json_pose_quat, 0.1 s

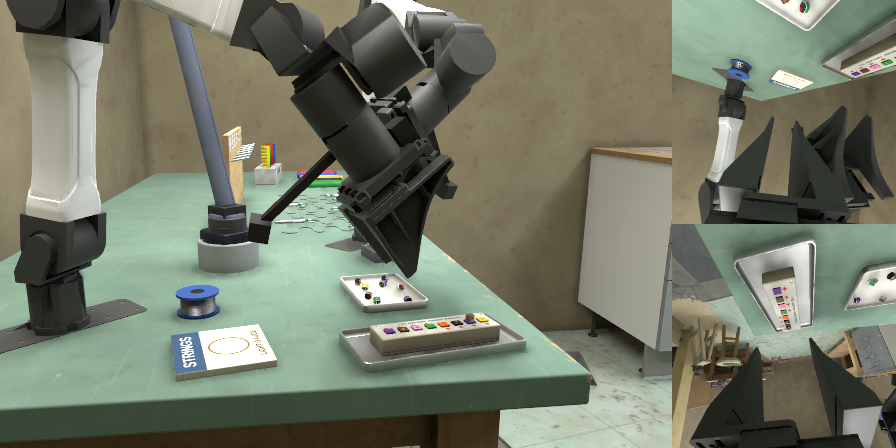R 407 -92 104, 34 51 -79, -85 53 -3, 57. L 309 -5 144, -21 -77 -60, 97 -25 -2, 23. Camera 736 -546 258, -66 73 -20, 74 67 0
{"right": {"position": [0.407, -0.092, 0.104], "rotation": [0.289, -0.463, 0.825, 0.147], "gripper": 0.057}, "left": {"position": [0.309, -0.005, 0.144], "rotation": [0.266, 0.703, 0.553, -0.360], "gripper": 0.023}}

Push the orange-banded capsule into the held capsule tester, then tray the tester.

{"right": {"position": [0.402, -0.095, 0.105], "rotation": [0.278, -0.465, 0.827, 0.149]}, "left": {"position": [0.309, -0.005, 0.145], "rotation": [0.266, 0.703, 0.553, -0.359]}}
